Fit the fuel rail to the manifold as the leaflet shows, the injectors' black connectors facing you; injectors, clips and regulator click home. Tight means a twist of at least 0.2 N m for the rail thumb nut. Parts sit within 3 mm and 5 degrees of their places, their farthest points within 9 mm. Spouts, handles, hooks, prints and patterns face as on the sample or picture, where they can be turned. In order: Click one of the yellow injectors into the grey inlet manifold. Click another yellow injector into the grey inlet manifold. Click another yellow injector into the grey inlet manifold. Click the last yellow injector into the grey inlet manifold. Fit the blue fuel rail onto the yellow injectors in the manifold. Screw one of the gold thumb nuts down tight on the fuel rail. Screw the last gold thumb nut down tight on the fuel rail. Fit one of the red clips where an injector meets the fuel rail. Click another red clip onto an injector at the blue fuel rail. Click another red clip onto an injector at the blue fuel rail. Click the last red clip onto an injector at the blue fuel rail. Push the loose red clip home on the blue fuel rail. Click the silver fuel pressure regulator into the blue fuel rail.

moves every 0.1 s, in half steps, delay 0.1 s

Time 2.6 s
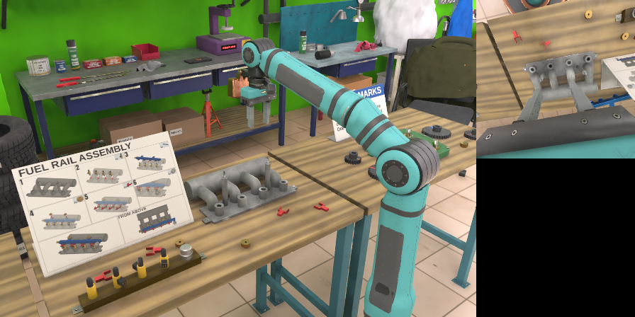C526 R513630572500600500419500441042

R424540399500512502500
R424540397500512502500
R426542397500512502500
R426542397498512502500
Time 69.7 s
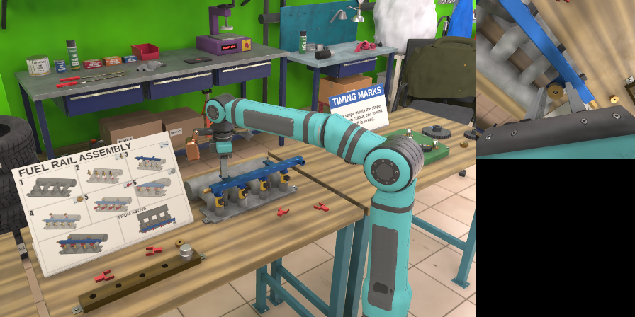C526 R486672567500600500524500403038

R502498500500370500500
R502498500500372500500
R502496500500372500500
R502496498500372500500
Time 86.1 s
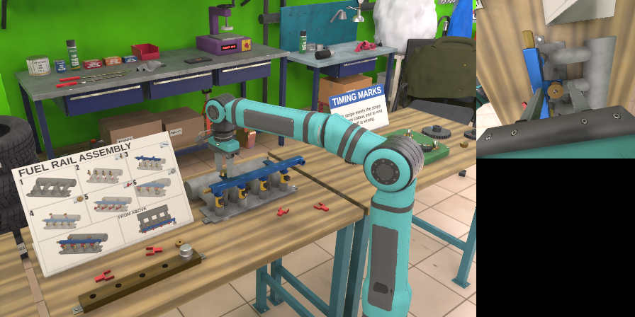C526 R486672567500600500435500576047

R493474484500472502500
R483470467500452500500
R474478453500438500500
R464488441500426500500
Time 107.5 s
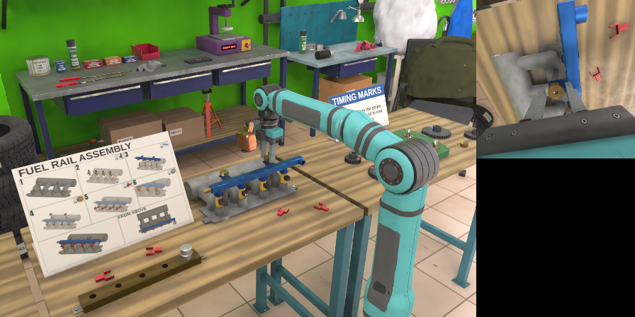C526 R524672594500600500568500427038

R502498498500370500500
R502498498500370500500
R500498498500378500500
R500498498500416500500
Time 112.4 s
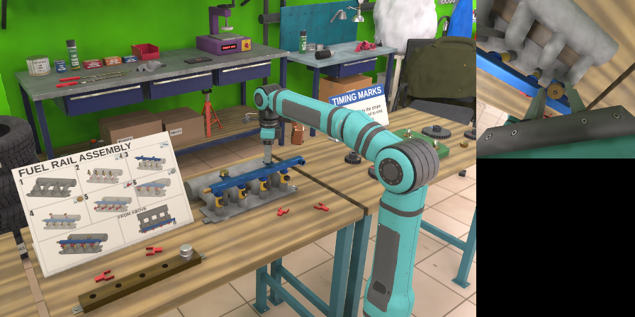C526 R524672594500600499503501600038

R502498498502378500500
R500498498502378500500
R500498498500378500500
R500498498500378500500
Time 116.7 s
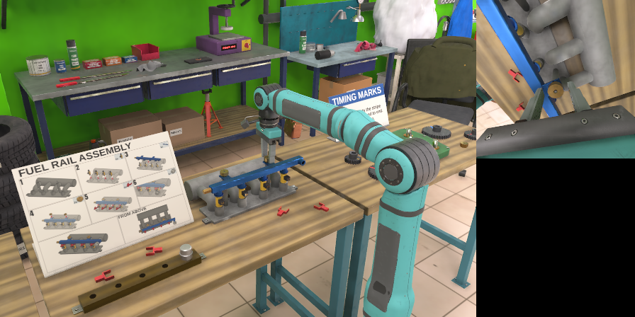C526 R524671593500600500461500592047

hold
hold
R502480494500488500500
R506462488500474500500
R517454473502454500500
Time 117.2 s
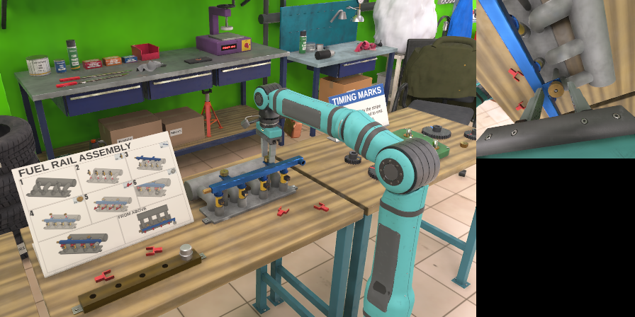C526 R525670593500600499457501590047

R530464457500440500500
R542488438500428500500
R551510428500422500500
R559528420500420500500
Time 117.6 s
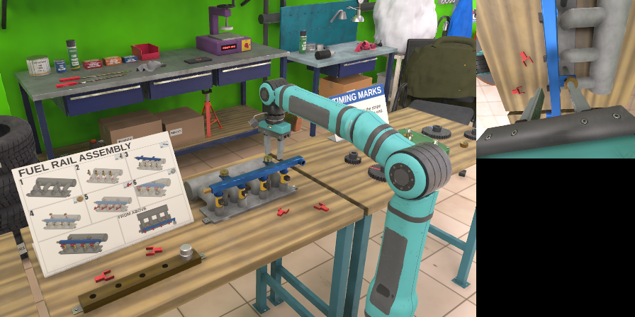C526 R530665585500600500426500567047

R565538422500420500486
R571542431500420500500
R578544439500418500500
R584544449500418500500
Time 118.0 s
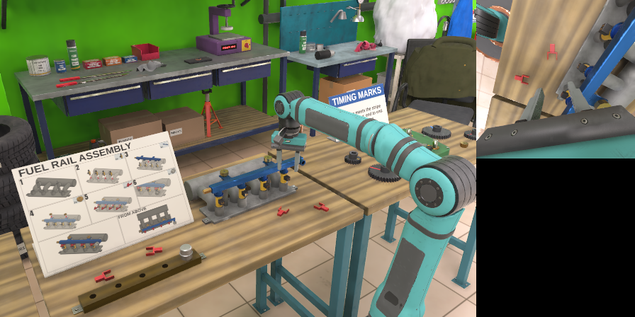C526 R542672572500600500403500522047

R592544460500420500500
R597544470500420500500
R599546478500420500500
R593548482500422500500
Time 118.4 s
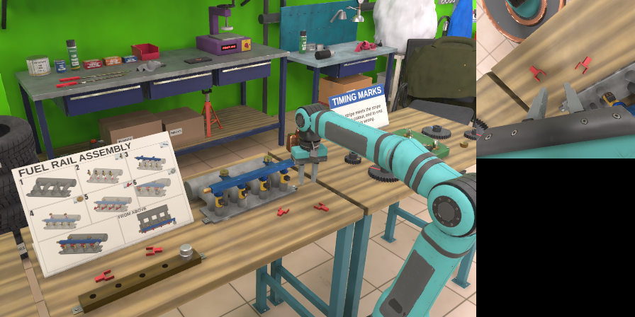C526 R559681565500600500404500472033

R581550485500428500500
R558548488500444500500
R538542493502460498500
R518526497502478498500
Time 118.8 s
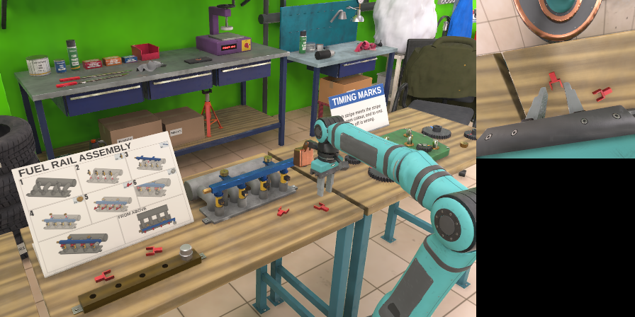C526 R572690562499600499424499435033

hold
R502500498500498500500
hold
hold
R500514498
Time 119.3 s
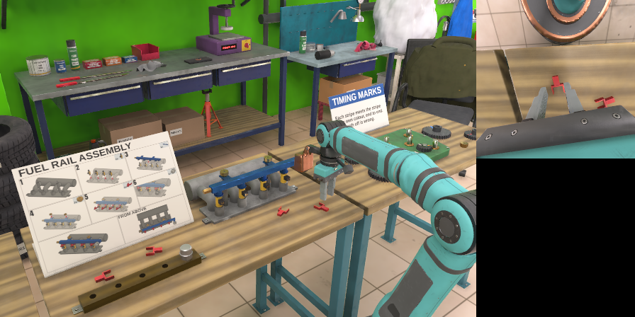C526 R573693562500600500429500430033

R500530500
R500546500
R500552500
R500550498
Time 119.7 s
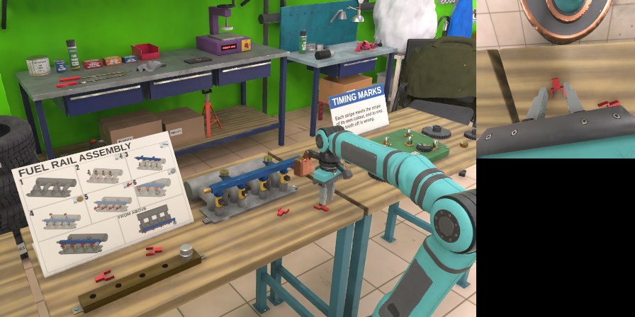C526 R573699562500600500429500430033

R500540498
R500522498
hold
hold
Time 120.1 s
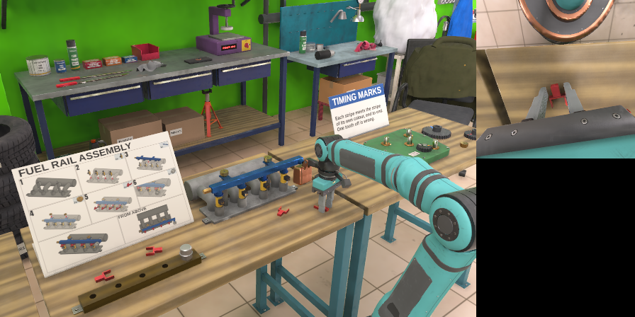C526 R573705562500600500429500430033

R502498498500502500467
hold
hold
hold
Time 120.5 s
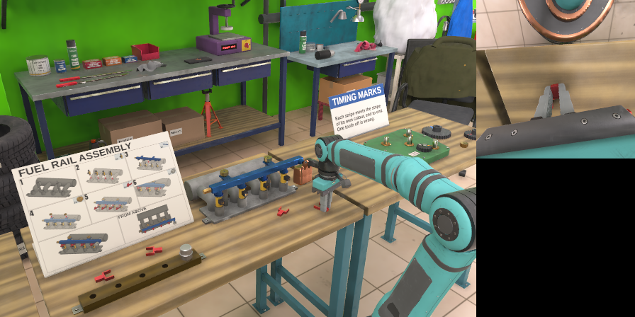C526 R573705562500600500428500431014

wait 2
R500474498
R500448498500502500500
R498414502500504500500
R492396504500508500500
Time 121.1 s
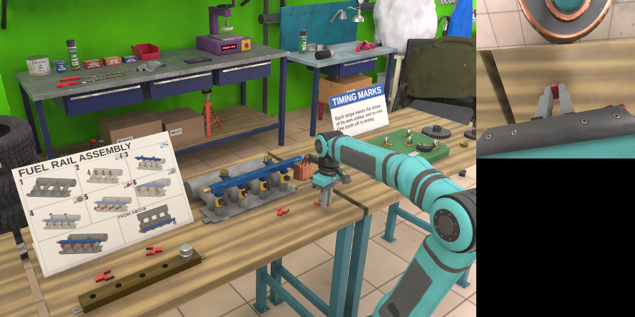C526 R573700562500600500428500431014

R479392513500510500500
R463402521500512500500
R443432536500512500500
R424462545500512500500
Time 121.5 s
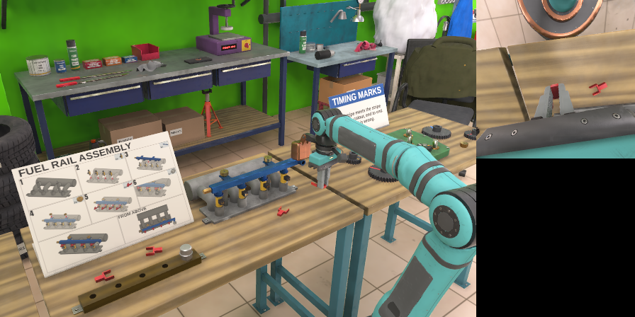C526 R568681565500600500423500436014

R412492555498512500500
R412508559500512502500
R426516553500510502500
R448516540
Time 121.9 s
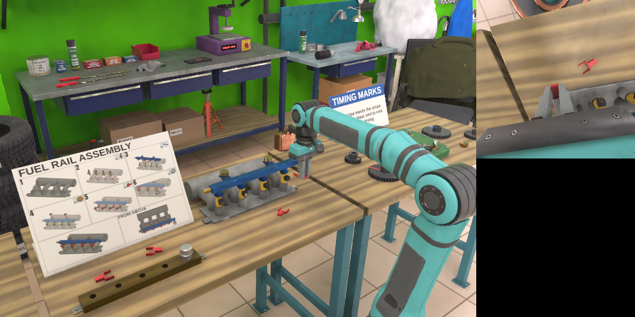C526 R553680575501600500419500442014

R473510523500504500500
hold
hold
hold
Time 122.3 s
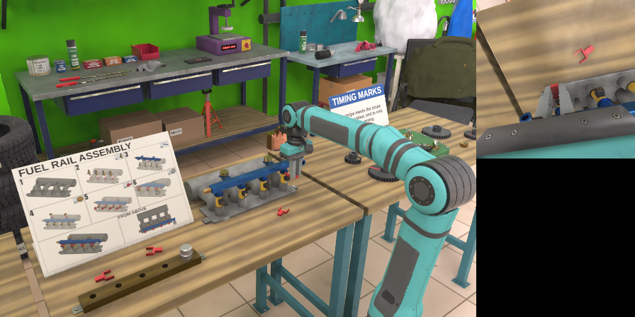C526 R548682580501600499417500444014

R494498510502500502500
R485498519
R479498529
R479498529
R479498529
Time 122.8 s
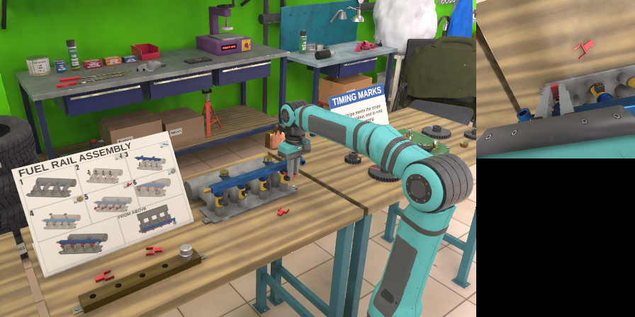C526 R546682583500600500417500444014

R481498527
R487498518
hold
hold
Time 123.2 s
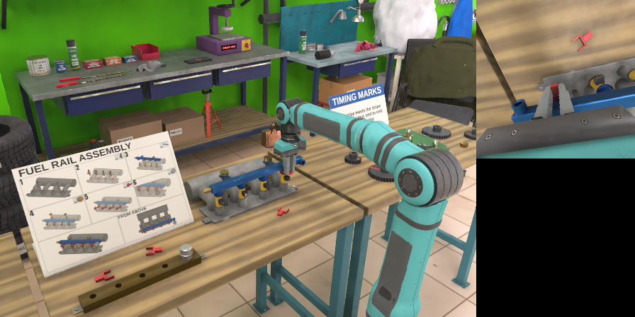C526 R543682586501600499417500444014

hold
R496498506
R500498498
R502498496
R504498494
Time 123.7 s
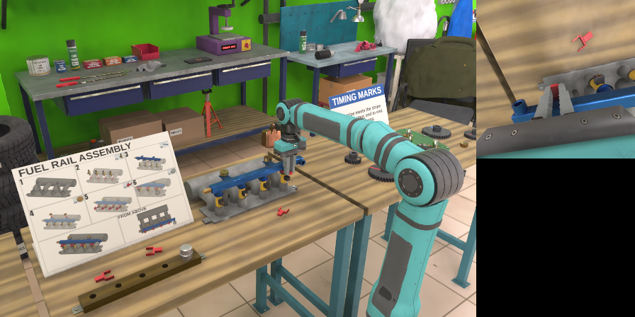C526 R543682586500600499417500444014

R504498494
hold
hold
R504498494500500500520
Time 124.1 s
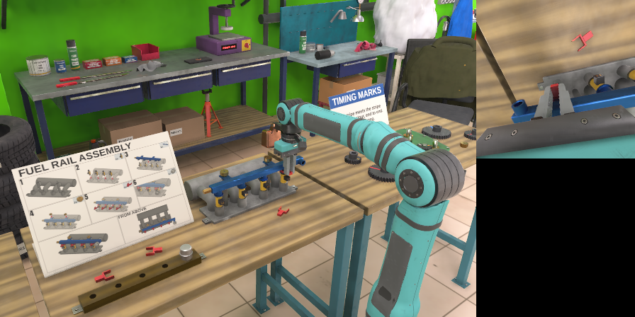C526 R543682586500600500417500444014

R502496496
hold
hold
hold
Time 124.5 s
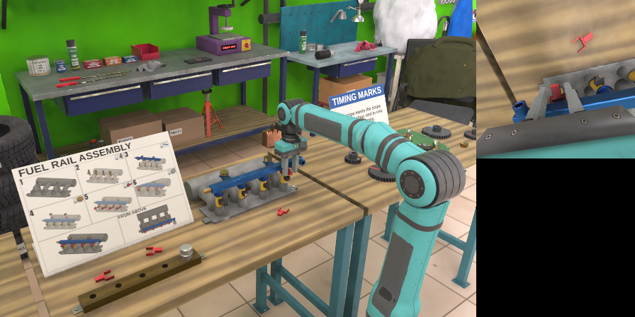C526 R544682586500600500417500444034

hold
R500484496500486500500
R500470494500470500500
R496460488500450500500
R495460480502436500500
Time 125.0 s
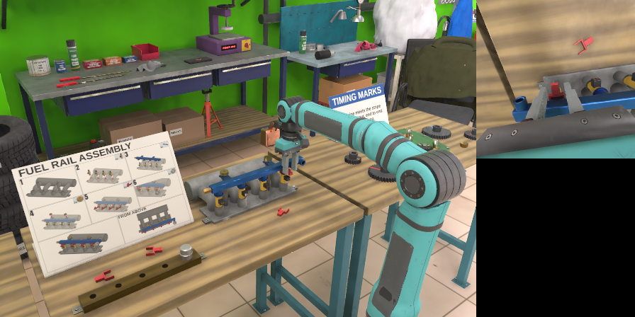C526 R543678585500600500427500431034

R491474470500426500500
R489488462500420500500
R486506453500418500500
R484518449500418502500
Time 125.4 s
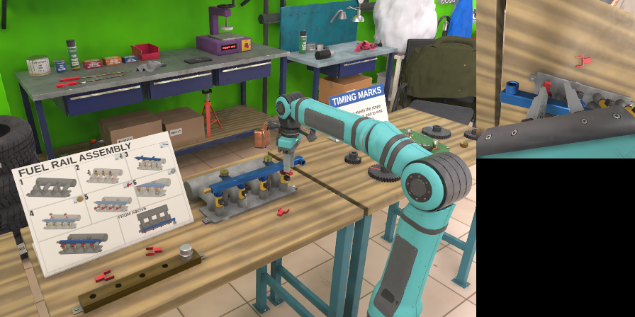C526 R542675580500600500462500407034

R482526445500418502500
R484528445500418500500
R482530443500418500500
R484530443498418500500
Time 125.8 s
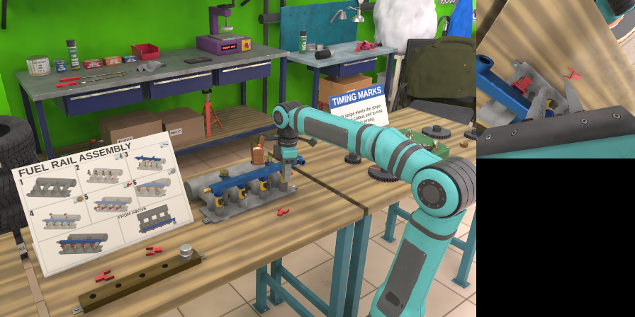C526 R538680570500600501514501401034

R484530445498418500500
R484532447498420500500
R486534453500422500500
R488536457500428500500
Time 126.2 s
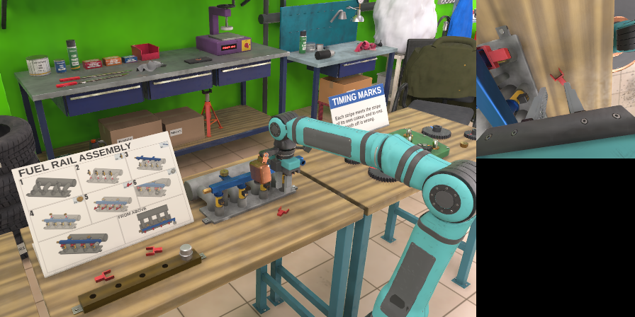C526 R535686561500600500561500421034

R491534472500442500500
R495530482500458502500
R498518492500478502500
hold
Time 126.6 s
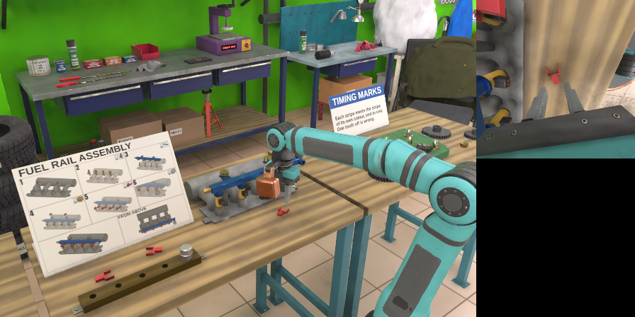C526 R534692556500600500585500447034

R502498498498498500500
hold
R502498500500500500500
R500500500
